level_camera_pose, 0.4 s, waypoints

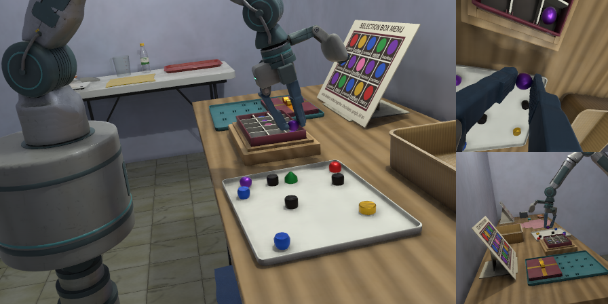R 128 266 905, 23 97 3, 96 -23 13, 24. Base. Camera 376, -4 33 94, 99 11 0
R532566476523597503596477513024 B500500500

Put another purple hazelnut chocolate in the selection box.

R525567502523597503596477513020
